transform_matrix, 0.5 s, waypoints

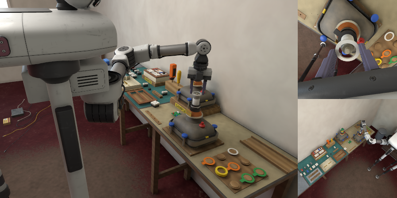R 753 133 1053, -1 -1 -100, 78 -63 0, 47. Base. Camera 92 -627 1470, 41 80 -43, 89 -45 2
matrix: 0.628 0.778 -0.007 0.753 0.778 -0.628 -0.006 0.133 -0.010 -0.002 -1.000 1.053; gripper: 0.047
base: 0.000 0.000 0.000

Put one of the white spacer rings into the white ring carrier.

matrix: 0.628 0.778 -0.005 0.753 0.778 -0.628 -0.006 0.133 -0.008 -0.001 -1.000 1.043; gripper: 0.037
